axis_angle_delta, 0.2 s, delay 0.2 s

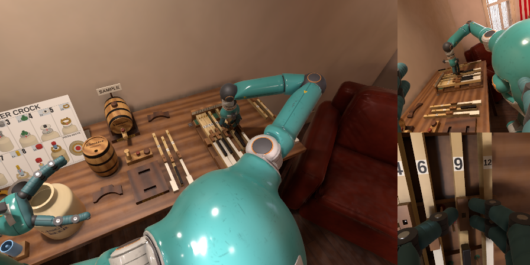R 370 -391 87, 5 -22 -97, -29 -94 19, 12, tips 0 -15 146, 12 14 147, -12 14 146. L 279 273 393, -8 -99 -7, -93 10 -35, 126, tips 0 75 145, 12 -74 147, -12 -74 147. Base. Camera -116 203 893, 51 -42 -75, -64 -77 0

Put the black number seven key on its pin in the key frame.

right position: 0.0 0.0 0.2; gripper: 1.6; thumb: 0.0 -0.2 0.0; index: 0.0 0.3 0.0; middle: 0.0 0.2 0.0
left position: 0.0 0.0 0.0
base: 0.0 0.0 0.0
